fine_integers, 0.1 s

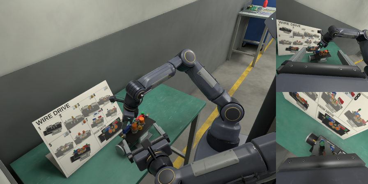R 537 52 957, 27 11 -96, 38 -93 0, 15. L 371 236 1144, 65 -73 -21, -68 -68 26, 110. Base. Camera 196 664 1664, 32 -75 -59, -93 -38 -2
53728,5162,95688,-29962,-5843,-4452,1473,37095,23564,114410,19545,-5777,13945,11000,0,0,0

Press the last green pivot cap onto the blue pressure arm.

53708,5202,95573,-29974,-5858,-4447,785,37097,23566,114409,19544,-5788,13956,11000,12,-18,2
